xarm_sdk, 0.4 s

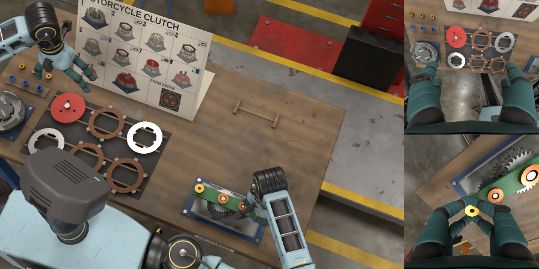R 302 -375 91, 0 0 -100, 62 78 0, 0, tips 19 -6 130, 19 3 129, -19 6 130, -19 -6 129. L 432 199 308, 0 0 -100, 0 -100 0, 112, tips 19 66 131, 19 -66 131, -19 -66 131, -19 66 131. Base. Camera -175 -340 1466, 43 12 -90, 29 -96 1
right.set_servo_cartesian([301.8, -374.9, 91.3, -179.9, 0.1, 141.7])
right.set_gripper_position(0)
right.move_thumb(19.1, -5.9, 130.3)
right.move_index(18.6, 2.7, 128.6)
right.move_middle(-18.6, 5.8, 130.4)
right.move_ring(-18.6, -5.6, 128.7)
left.set_servo_cartesian([431.7, 199.5, 307.6, 179.9, -0.2, 0.0])
left.set_gripper_position(850)
left.move_thumb(18.6, 66.1, 131.0)
left.move_index(18.6, -66.1, 131.1)
left.move_middle(-18.6, -66.1, 131.1)
left.move_ring(-18.6, 66.1, 131.0)
base.move(0.0, 0.0, 0.0)

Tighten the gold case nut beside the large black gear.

right.set_servo_cartesian([303.9, -375.9, 90.7, -179.9, 0.1, 134.2])
right.move_thumb(18.2, 1.1, 126.9)
right.move_index(18.6, -4.3, 125.0)
right.move_middle(-18.6, -5.0, 124.9)
right.move_ring(-18.6, 2.0, 125.1)
left.set_servo_cartesian([432.8, 199.5, 307.2, 179.9, -0.1, 0.1])
base.move(0.1, 0.0, 0.0)
